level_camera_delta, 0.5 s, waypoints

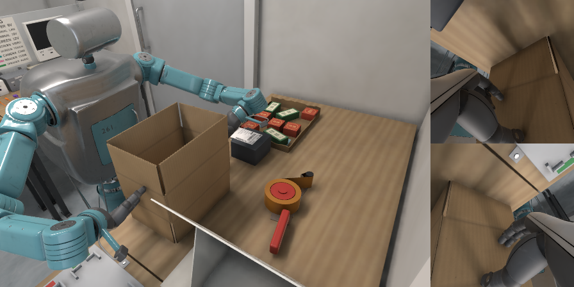R -230 489 484, 53 -2 85, -51 79 34, 60, tips 15 8 125, 21 80 125, 4 86 125. L -52 499 720, -65 -6 -76, 46 -83 -32, 41, tips 17 -9 124, 15 -86 125, 6 -44 74. Base. Camera 645, -4 57 82, 100 6 0

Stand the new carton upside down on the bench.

R506501511499498500498t504506500i501508500m500500500 L490499490499502499501t502501500i501499500m500500500 B500500500
